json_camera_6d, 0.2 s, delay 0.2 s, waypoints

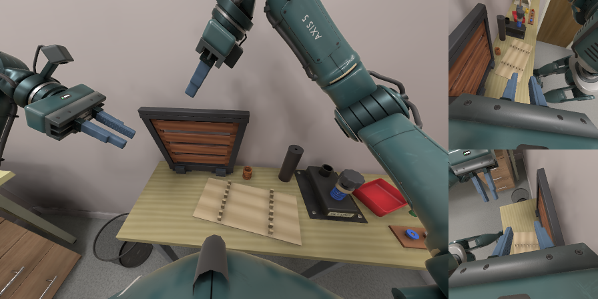R -65 -140 328, -57 58 58, 9 -65 75, 44. L -212 -26 316, 79 51 35, -8 66 -75, 24. Base. Head -3 41. Camera 496, 0 -76 -65
{"right": {"position": [-0.065, -0.140, 0.328], "rotation": [-0.816, -0.480, -0.320, 0.090, -0.654, 0.751], "gripper": 0.044}, "left": {"position": [-0.212, -0.026, 0.316], "rotation": [0.612, -0.561, -0.557, -0.083, 0.655, -0.751], "gripper": 0.024}, "base": [0.000, 0.000, 0.000], "head": [-0.059, 0.713]}

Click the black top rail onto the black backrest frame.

{"right": {"position": [-0.063, -0.138, 0.319], "rotation": [-0.816, -0.485, -0.313, 0.095, -0.648, 0.756], "gripper": 0.044}, "left": {"position": [-0.212, -0.026, 0.317], "rotation": [0.609, -0.562, -0.560, -0.091, 0.652, -0.753], "gripper": 0.024}, "base": [-0.001, 0.000, 0.000], "head": [-0.062, 0.712]}
